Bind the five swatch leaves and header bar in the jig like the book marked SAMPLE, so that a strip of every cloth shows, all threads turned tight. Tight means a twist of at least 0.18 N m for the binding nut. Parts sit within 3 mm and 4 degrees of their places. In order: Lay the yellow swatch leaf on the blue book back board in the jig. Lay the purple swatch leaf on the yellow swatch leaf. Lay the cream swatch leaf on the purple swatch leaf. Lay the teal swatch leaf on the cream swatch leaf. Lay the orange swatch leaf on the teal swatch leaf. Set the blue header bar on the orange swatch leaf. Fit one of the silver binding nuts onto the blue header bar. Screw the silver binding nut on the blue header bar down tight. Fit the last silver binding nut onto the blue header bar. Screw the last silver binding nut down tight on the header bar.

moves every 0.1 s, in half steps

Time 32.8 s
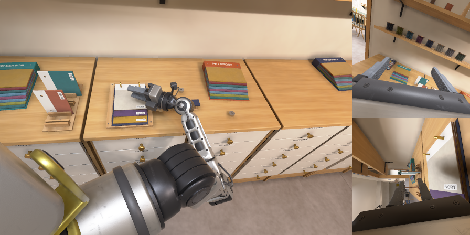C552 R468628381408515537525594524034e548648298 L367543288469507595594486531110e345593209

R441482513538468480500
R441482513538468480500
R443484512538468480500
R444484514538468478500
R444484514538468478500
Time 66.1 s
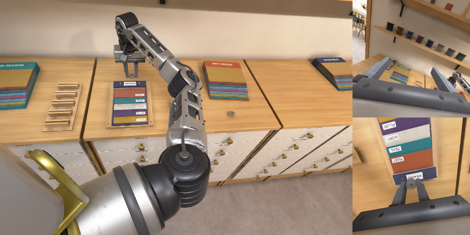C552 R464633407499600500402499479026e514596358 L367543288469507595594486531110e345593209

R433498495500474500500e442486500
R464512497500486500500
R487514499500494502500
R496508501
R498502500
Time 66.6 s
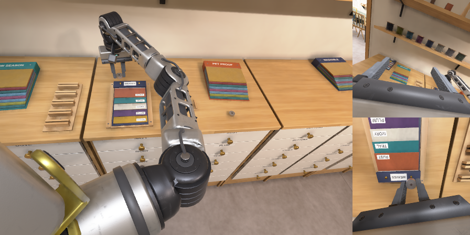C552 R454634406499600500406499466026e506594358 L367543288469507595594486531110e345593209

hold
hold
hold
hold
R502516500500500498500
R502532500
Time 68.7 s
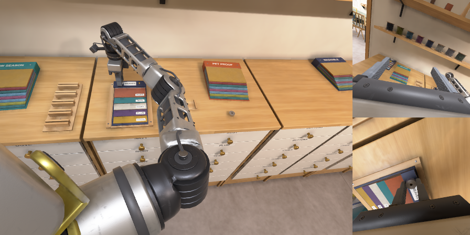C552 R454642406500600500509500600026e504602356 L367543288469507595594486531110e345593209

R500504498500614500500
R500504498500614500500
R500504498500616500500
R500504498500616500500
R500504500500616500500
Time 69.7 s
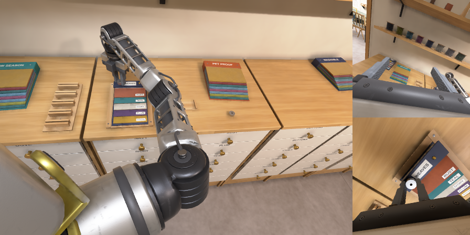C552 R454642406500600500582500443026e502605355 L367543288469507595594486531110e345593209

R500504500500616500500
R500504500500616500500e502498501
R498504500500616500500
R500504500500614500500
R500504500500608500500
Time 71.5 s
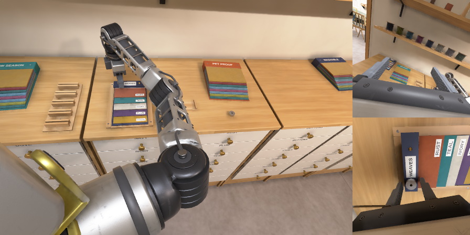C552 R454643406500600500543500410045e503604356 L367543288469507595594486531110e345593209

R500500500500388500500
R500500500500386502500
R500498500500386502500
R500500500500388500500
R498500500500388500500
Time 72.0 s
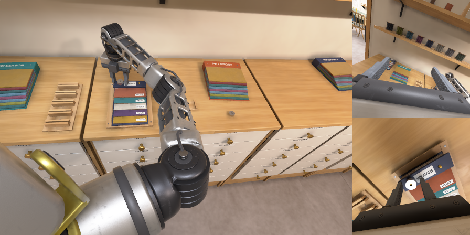C552 R454643406500600500600500491045e505601357 L367543288469507595594486531110e345593209

R500500500500388500500e500496502
R500500500500386500500
R500502500500386500500
R500500500500388500500
R500500500500388500500
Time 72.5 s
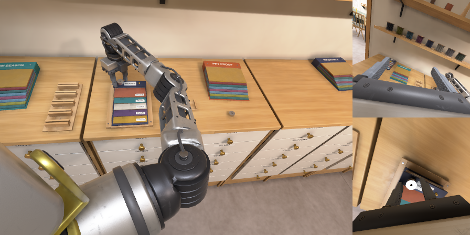C552 R454643406500600500566500575045e506600357 L367543288469507595594486531110e345593209

R500498500500388500500
R500498500500388500500
R500500500500386500500
R500502500498386500500
R500500500498388500500
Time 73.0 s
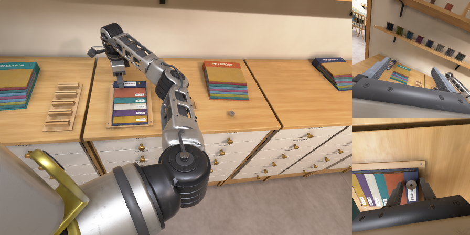C552 R454643406500600500460500591045e507597358 L367543288469507595594486531110e345593209

R500500500500388500500
R500500500500386500500
R500500500500386500500e500500500
R500500502500388500500
R500500500500388500500
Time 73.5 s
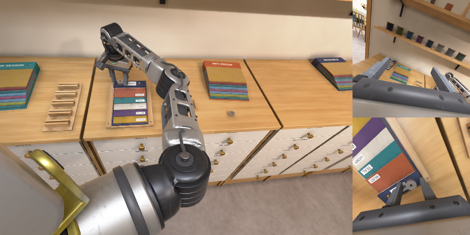C552 R454643406500600500402500522045e507596358 L367543288469507595594486531110e345593209

R500500500500392500500
R500500500500422500500
R500500500500462500460
R500500500500528500460
R500500500500586500460
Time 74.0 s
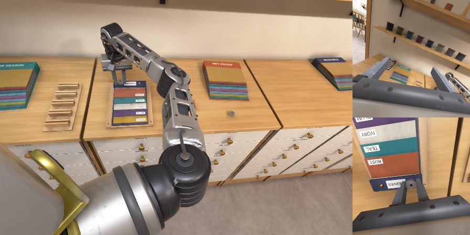C552 R454643406500600500401500485024e508595358 L367543288469507595594486531110e345593209

R500500500500612500500
R500500500500616500500
R500500500500618500500
R500500500500618500500
R500500500500618500500e495514497
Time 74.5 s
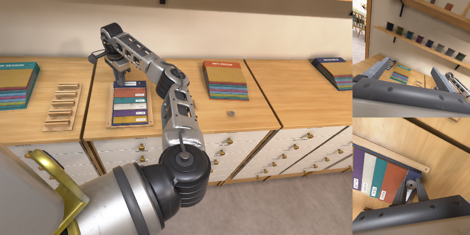C552 R454643406500600500439500579024e507596358 L367543288469507595594486531110e345593209

R500500500500618500500
R500500500500618500500
R500500500500616500500
R500500500500616500500
R500500500500618500500
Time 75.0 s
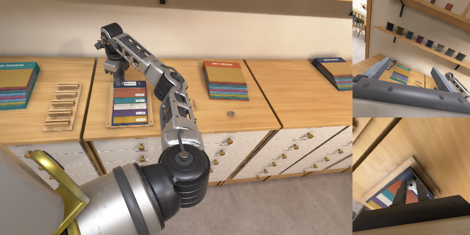C552 R454643406500600500541500591024e506599357 L367543288469507595594486531110e345593209

R500500500500618500500
R500500500500618500500
R500500500500618500500
R500500500500618500500
R500500500500616500500e493514496
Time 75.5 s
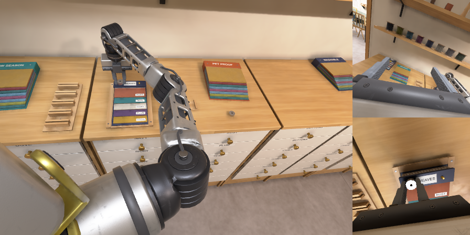C552 R454643406500600500600500507024e505601357 L367543288469507595594486531110e345593209

R500500500500616500500
R500500500500618500500
R500500500500618500500
R500500500500618500500
R500500500500616500500
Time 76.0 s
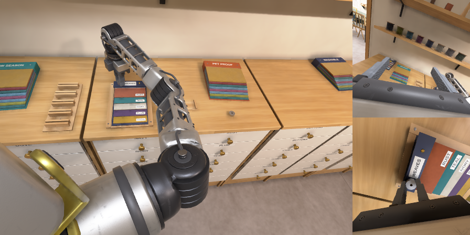C552 R454643406500600500554500416024e504604356 L367543288469507595594486531110e345593209

R500500500500616498500
R500500500500618498500
R500500500500618500500e486516493
R500500500500610500500
R500500500500570500500
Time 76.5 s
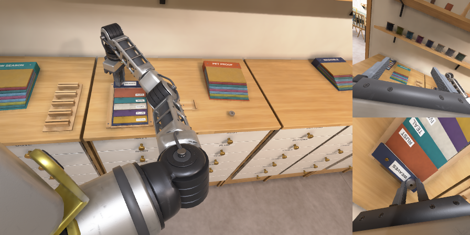C552 R454643406500600500456500410024e501607355 L367543288469507595594486531110e345593209

R500500500500526500500
hold
hold
R500500500500454500521
R500500500500408500500
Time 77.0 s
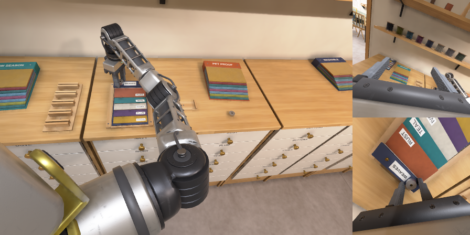C552 R454643406500600500463500407035e501607355 L367543288469507595594486531110e345593210

R500500500500388500500
R500500498500386500500
R500500500500386500500
R500498500500388500500
R500500500500388500500
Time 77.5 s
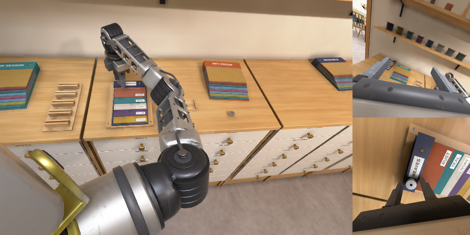C552 R454643406500600500569500428045e504603356 L367543288469507595594486531110e345593210

R500500500500388500500
R500500500500388500500
R500500500500386500500
R500500500500386500500e500498502
R500500500500388500500
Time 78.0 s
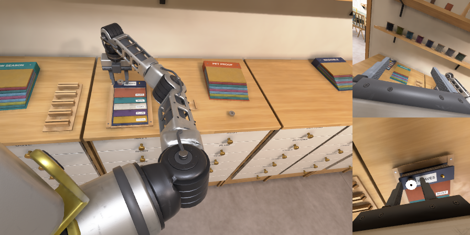C552 R454643406500600500597500523045e505601357 L367543288469507595594486531110e345593209

R500500500500388500500
R500498500500388500500
R500500500500388500500
R500502500500386500500
R500500500500386500500
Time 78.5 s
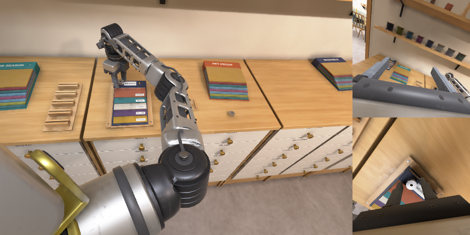C552 R454643406500600500540500592045e506599357 L367543288469507595594486531110e345593209

R500498500500386500500
R500500500500388500500
R500500500500388500500
R500500500498388500500
R500500500500386500500
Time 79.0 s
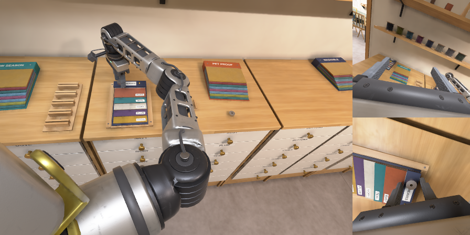C552 R454643406500600500433500575045e507597358 L367543288469507595594486531110e345593209

R500500500500386500500
R500500500500388500500
R500500500500388500500
R500500500500392500500
R500500500500422500500e498502500
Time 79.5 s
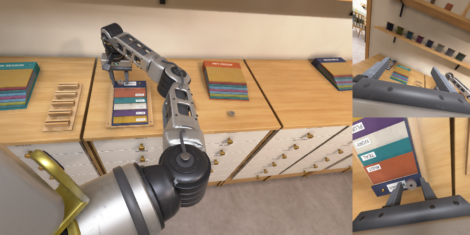C552 R454643406500600500401500485045e508595358 L367543288469507595594486531110e345593209

R500500500500462500460
R500500500500526500460
R500500500500584498460
R500500500500612498500
R500500500500616500500
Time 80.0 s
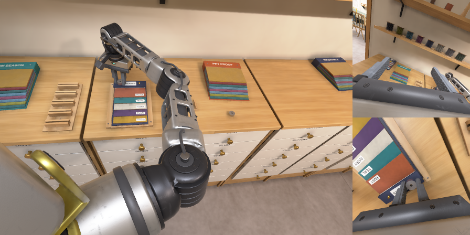C552 R454643406500600500406500535025e507596358 L367543288469507595594486531110e345593209

R500500500500614500500
R500500500500614500500
R500500500500616500500
R500500500500616500500
R500500500500616500500e497512497
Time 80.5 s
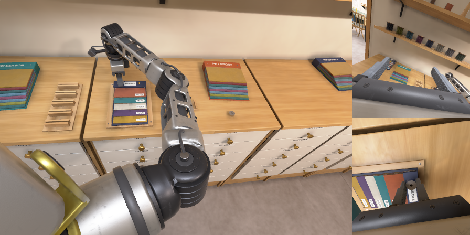C552 R454643406500600500484500599025e507597358 L367543288469507595594486531110e345593209

R502500500500616500500
R502500500500616500500
R500500500500614500500
R500500500500614500500
R500500498500616498500
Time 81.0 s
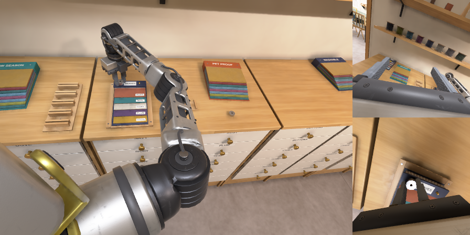C552 R454643406500600500578500562024e506599357 L367543288469507595594486531110e345593209

R500500498500616498500
R500500498500616500500e491514498
R500500498500616500500
R500500498500614500500
R500500500500614500500
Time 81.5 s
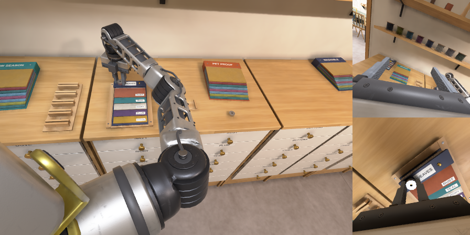C552 R454643406500600500593500462024e505602356 L367543288469507595594486531110e345593209

R500500500500616498500
R500500500500616500500
R500500500500616500500
R500500500500616500500
R500500500500614500500e486514495
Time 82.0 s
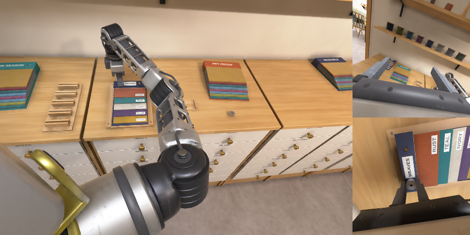C552 R454643406500600500512500401024e503604356 L367543288469507595594486531110e345593209

R500500500500614500500
R500500500500608500500
R500500500500568500500
R500500500500526500500
hold
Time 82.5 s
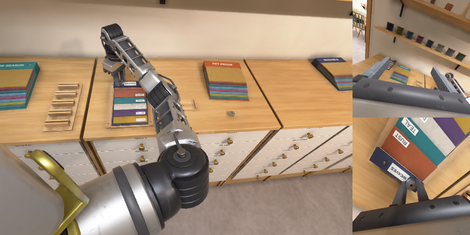C552 R454643406500600500452500412024e501607355 L367543288469507595594486531110e345593209

hold
R500500500500500500521
hold
hold
hold
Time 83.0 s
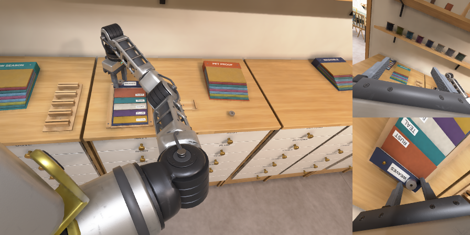C552 R454643406500600500452500412045e501607355 L367543288469507595594486531110e345593209

R500500500500492500500
R500500500500454500500
R500500500500412500500
R500500500500390500500
R500500500500388500500
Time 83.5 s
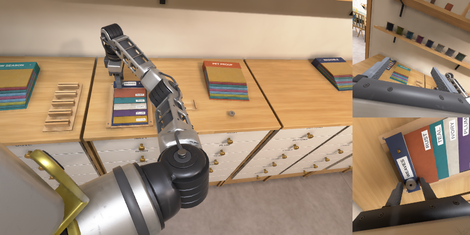C552 R454643406500600500514500401045e503605355 L367543288469507595594486531110e345593209

R500500500500388500500
R500500500500388500500
R500500500500386500500
R500500500500386500500
R500498500500388500500e502496501
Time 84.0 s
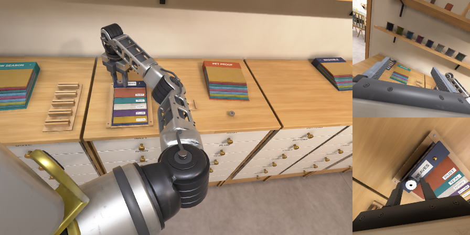C552 R454643406500600500588500452045e505602356 L367543288469507595594486531110e345593209

R500500500500388500500
R498500500500386500500
R500500500500386500500
R500500500500388500500
R500500500500388500500
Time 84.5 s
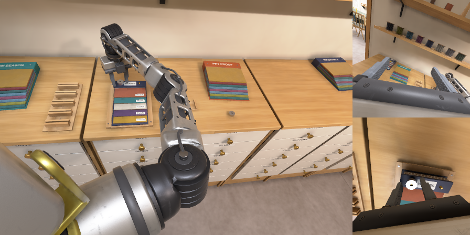C552 R454643406500600500580500560045e506600357 L367543288469507595594486531110e345593209

R500500500498388500500
R500500500498388500500
R500498500500386500500
R500500500500386500500
R500500500500388500500
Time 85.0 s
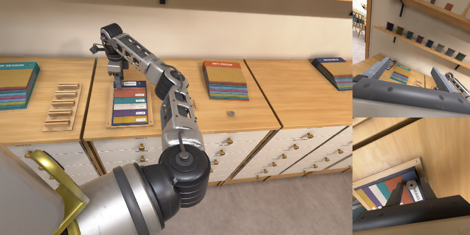C552 R454643406500600500489500599045e507598358 L367543288469507595594486531110e345593209

R500500502500388500500
R500500500500386500500
R500500500498386500500e501500498
R500500500498388500500
R500500500500388500500
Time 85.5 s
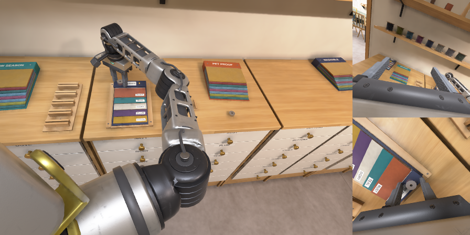C552 R454643406500600500414500551045e507596358 L367543288469507595594486531110e345593209

R500500500500388500500
R500500500500392500500
R500500500500422500500
R500500500500454500460
R500500500500480500460
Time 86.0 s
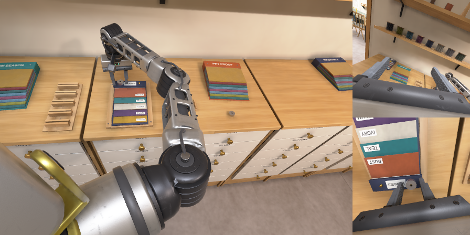C552 R454643406500600500404500472026e507595358 L367543288469507595594486531110e345593209

R500500500500494500460
hold
R500500500500508500500
R500500500500550500500
R500500500500594500500
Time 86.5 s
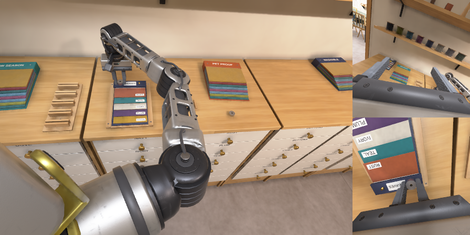C552 R454643406500600500400500495024e507595358 L367543288469507595594486531110e345593209

R500500500500614500500
R500500500500618500500
R500500500500618500500
R500500500500618500500e497514497
R500500500500618500500
